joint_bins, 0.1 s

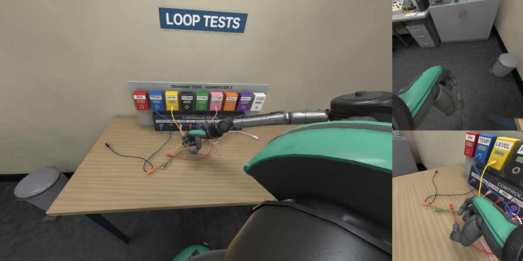R joints 65 93 -90 116 100 -19 19, 418 -307 93, -2 51 -86, 100 -1 -3, 12, tips 17 28 106, 18 66 108, 7 43 74, -10 40 66, -21 39 60. L joints 55 99 -64 129 51 -69 129, 423 416 176, 37 -26 -89, -25 -95 17, 10, tips 18 -29 106, 18 -65 108, 6 -44 74, -10 -41 66, -22 -39 60. Torso joints 294. Base. Head -41 37. Camera 99 -57 559, 56 -52 -64, -65 -76 5

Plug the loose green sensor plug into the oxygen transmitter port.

127 114 129 119 138 124 111 31 128 128 128 128 128 128 128 128 128 128 128 128 128 128 128 128 128 128 128 128 128 128 27 128 128 128 128 128 128 128 128 128 128 128 128 128 128 128 128 128 128 128 128 128
